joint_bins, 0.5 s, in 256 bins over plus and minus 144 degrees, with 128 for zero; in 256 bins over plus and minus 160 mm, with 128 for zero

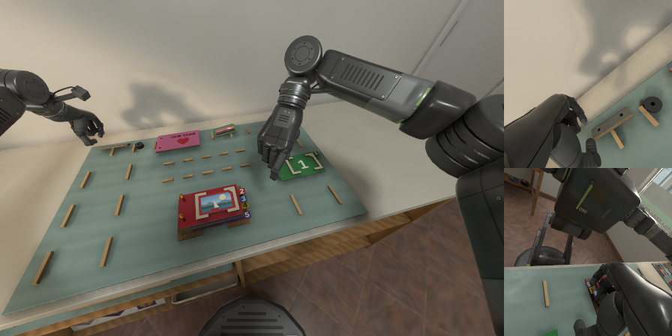R joints 112 23 -89 77 138 -102 -91, 461 -68 116, -6 0 -100, -88 46 5, 41, tips 15 9 117, 15 85 118, 6 43 74, -10 40 66, -22 39 59. L joints 104 57 -81 54 79 -72 11, 638 527 48, -18 -3 -98, -95 -23 18, 16, tips 17 -25 106, 17 -69 107, 6 -43 74, -10 -40 66, -21 -39 60. Torso joints 148. Base. Head 0 36. Camera 191 2 420, 66 0 -75, 0 -100 0

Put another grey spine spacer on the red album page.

128 128 128 128 128 128 128 110 128 128 128 128 128 128 128 128 128 128 128 128 128 128 128 127 128 126 127 131 130 128 43 128 128 128 128 128 128 128 128 128 128 128 128 128 128 128 128 128 128 128 128 128
